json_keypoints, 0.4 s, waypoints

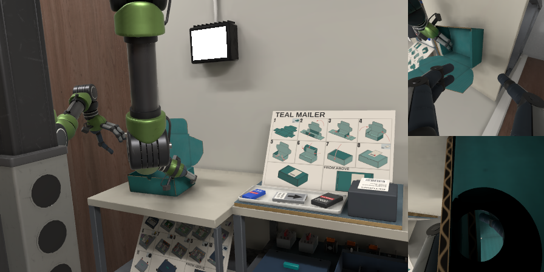R 561 2 37, 78 1 -62, -1 100 0, 9, tips 0 -14 145, 12 12 146, -12 12 146. L 512 314 176, 23 -60 -76, 10 80 -60, 79, tips 0 49 145, 12 -47 147, -12 -48 147. Base. Camera -515 -710 418, 85 50 -16, 50 -87 -6
{"right": {"points": [466.5, 1.2, 111.7, 560.8, -12.2, 37.3, 560.4, 17.0, 37.3], "thumb": [0.0, -14.4, 144.7], "index": [11.5, 11.8, 145.9], "middle": [-11.5, 12.0, 145.9]}, "left": {"points": [485.3, 386.5, 267.9, 517.5, 353.5, 146.5, 507.5, 274.5, 205.9], "thumb": [0.0, 48.9, 145.4], "index": [11.5, -47.4, 146.7], "middle": [-11.5, -47.6, 146.7]}, "base": [0.0, 0.0, 0.000]}

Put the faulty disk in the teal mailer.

{"right": {"points": [465.1, -9.3, 177.2, 553.5, -28.1, 95.0, 550.7, 17.3, 94.3], "thumb": [0.0, -21.7, 144.7], "index": [11.5, 20.6, 146.3], "middle": [-11.5, 20.1, 146.3]}, "left": {"points": [484.9, 386.3, 267.9, 517.2, 353.6, 146.4, 507.1, 274.2, 206.1], "thumb": [0.0, 49.2, 145.4], "index": [11.5, -47.7, 146.7], "middle": [-11.5, -47.9, 146.7]}, "base": [0.1, 0.0, 0.000]}
